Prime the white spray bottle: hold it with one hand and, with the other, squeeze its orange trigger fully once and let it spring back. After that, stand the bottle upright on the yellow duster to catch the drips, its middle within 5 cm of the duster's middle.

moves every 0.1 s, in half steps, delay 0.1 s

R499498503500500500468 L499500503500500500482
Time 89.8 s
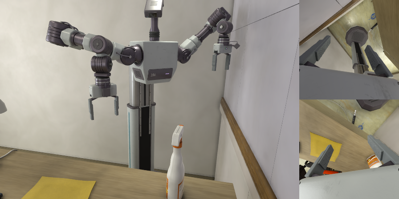C516 R448583459500600500585500553104e396492482 L603538541500600500415500447104e617457601

R502500499497498497500 L498500501496502502500
R505504496493492494500e490512507 L498498496488504503500
R512510492489486490500e484512514 L496498491481508507500
R517512490486480484500e483508521 L495496489473510508500
R524514485483474482500e479512525 L493498485469514510500
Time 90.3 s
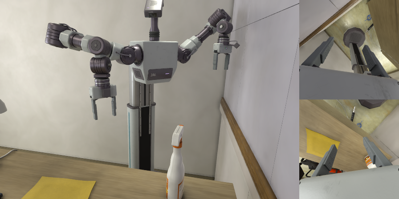C516 R450585457507600494580498560072e393494484 L603538539496599490413492451086e620462607

R526512479478472481500e481510526 L491496484466514511500
R528512478477470484500 L490498483464514512500
R528510476477468484500 L489496481464514512500
R533508476480466485500 L489496481464514512500
R535506475479466488500 L489496481464516512500
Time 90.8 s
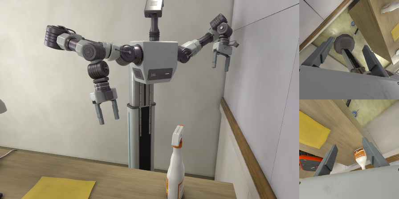C516 R456588451524595481562500579072e389496490 L600537534484591462410471468086e627480621

R537504474479466488500 L487496482464514512500
R537502474480464490500 L487496482464514512500
R536498472479464492500 L485496483464514512500
R540498473480464494500 L485496483464514512500
R542496472480464494500 L484498483463514510500
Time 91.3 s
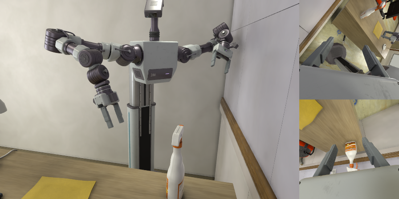C516 R466589444537589475536511593072e389501489 L597537529469574440411455491086e631504630

R542494472480464496500 L484498483463512510500
R542490472479462498500 L481500482464512512500
R545490473480462500500 L479500483464512512500
R546488470481464502500 L476502482464512512500
R547486469482464504500 L476502482462512513500e476594511
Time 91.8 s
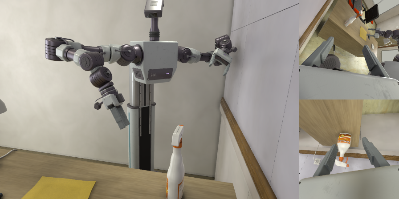C516 R477587437547585474506526596072e390512484 L592537524456549425416447515086e629531633

R547484467481464507500 L473506479462512513500e472590511
R549484468482464508500 L470512479462510513500e468590506
R549484468483466510500 L464518475464508512500e468588497
R551482468484464512500e571560439 L457526469464508512500e465590487
R553482467483464515500e576530436 L450534464467508509500e469590475
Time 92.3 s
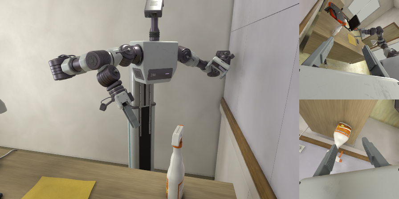C516 R489583429548584477475539588072e402533471 L584541518445519419425447539086e621552634

R553480467483466516500e580504434 L446538459472506506500
R553480467485466520500e581486436 L443542458479504503500
R553478467486468522500e582462438 L440542457485502500500
R550478466487468524500e580440443 L441542454489502496500
R550476466487470524500e578430451 L441542453493504494500
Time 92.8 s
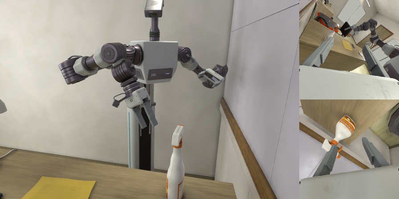C516 R502579420540589479444542572072e421528457 L571550506442503419427453550086e614572623

R550474466488470527500e589424454 L442538450495508494500
R551476468489472529500e601420460 L441536448496510491500
R547478469490474531500e608416468 L442534445495512489500
R545478468491476533500e611414477 L441528444493514490500
R542478472494478534500e621418486 L440524442491516491500
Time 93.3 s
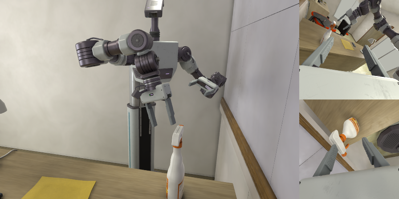C516 R514574411522595479420530552072e444508448 L556559493435502424429461559086e609585602

R542478472494480536500e633422496 L440520442490520492500
R538480473496482535500e637432505 L444518445489522490500
R535482475496484535500e637444516 L449514447488522492500
R527484481498488529500e622460521 L459508455489520494500
R520486486498490525500e606474524 L467504467491516495500
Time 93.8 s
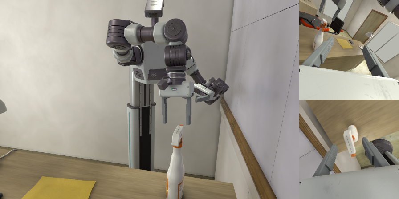C516 R523570404497598479408506539072e474492450 L543563479423499436439472574086e605589581

R512488492499494516500e572488517 L480500481494510496500
Re537498509 L488500492
R499498503498500501500 L496500500499502498500
hold
hold
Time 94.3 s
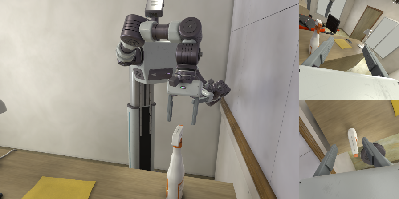C516 R525568403491597477407500536072e483490452 L540563476420499440442475578086e605588575

hold
hold
R498498505 L500496504
L500496504
R498496505
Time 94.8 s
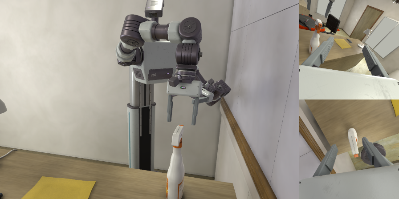C516 R525568403491597477407500536072e482490452 L541563476420499440442475578086e605588575

hold
R500498504
hold
R498502505
R493514514e496500500
R490532520500500500484e490500498
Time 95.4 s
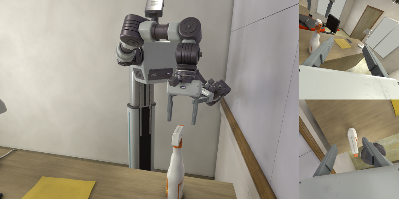C516 R525569404491597477407500536072e482490452 L541563476420499440442475578086e605588575

R486554517e491508495
R488570508500500500470e498526492
R491568500e504538489
R494554496500500500460e507532492
R498530496500500500460e507520497
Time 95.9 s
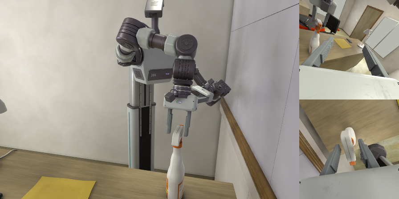C516 R523584405491597478407500536042e480495450 L541563476420499440442475578086e605588575

R497512499500500500460
R499502503500500500467
hold
hold
R497494503
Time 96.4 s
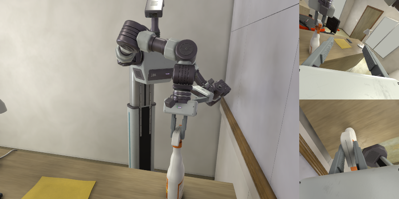C516 R523586405491597478407500536024e480496450 L541563476420499440442475578086e605588575

R497480503
R497462503
R499440503
R503434505
R501448506e505472511
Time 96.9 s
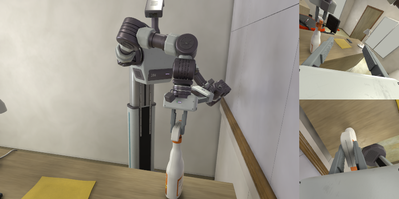C516 R522578405491597478407499536024e480491451 L541563476420499440442475578086e605588575

Re508484507
R499490503
hold
hold
hold
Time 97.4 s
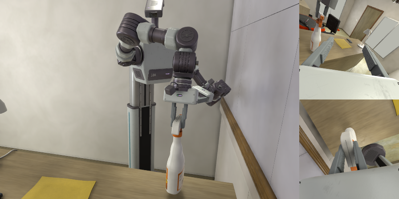C516 R522575404491597478407499536024e480489452 L541563476420499440442475578086e605588575

hold
R499490507
hold
hold
hold
R487492515499488498500 L487504486497502499500
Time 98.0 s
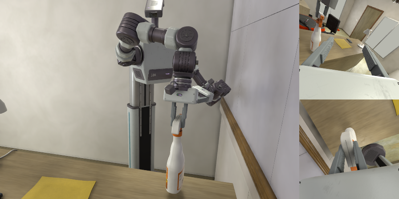C516 R522575405491597478407500536024e480489452 L541563476420499440442475578086e605588575

R474492525499474498500 L472512469495506498500
R460492534500464500500 L454520444493508494500
R455494536501460502500 L440528428490510492500
R458494537500458500500 L437532417487512491500
R460496538502458499500 L436534415487512491500
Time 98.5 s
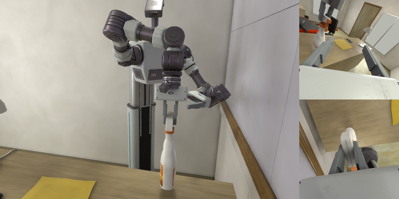C516 R514575411498597475400500509024e463486451 L530569462416498446447483583086e599587559

R459494539502458499500e430494506 L438532414487512491500
R459492539501456502500e434494509 L437532417489512490500
R459490539500458500500e434498511 L438532418490512492500
R461492540500458500500e437504511 L442530421490510492500
R465494538502462499500e440506512 L451526432490508493500
